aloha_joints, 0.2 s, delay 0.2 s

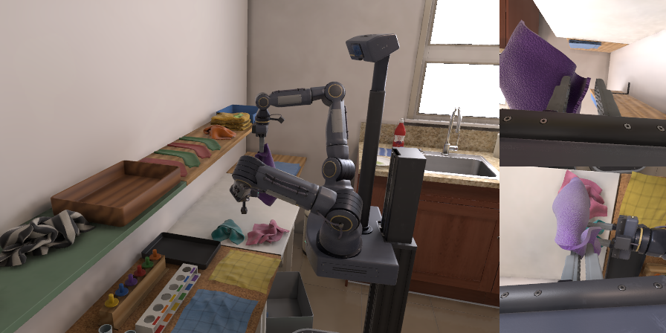R joints 42 10 51 93 -28 84 9, 409 -288 1187, 0 0 -100, -6 100 0, 6. L joints -9 74 29 84 59 25 -133, 450 -267 988, -6 -94 -35, 100 -6 0, 34. Torso joints 592. Base. Camera 178 1324 1670, 17 -93 -33, -98 -18 1
[-0.159, 1.296, 0.505, 1.465, 1.033, 0.428, -2.318, 0.31, 0.733, 0.174, 0.885, 1.628, -0.486, 1.472, 0.158, 0.06, 0.592, 0.000, 0.000, 0.000]

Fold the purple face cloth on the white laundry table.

[-0.153, 1.300, 0.509, 1.464, 1.033, 0.433, -2.322, 0.00, 0.732, 0.174, 0.885, 1.628, -0.486, 1.473, 0.157, 0.06, 0.592, 0.000, 0.000, 0.000]
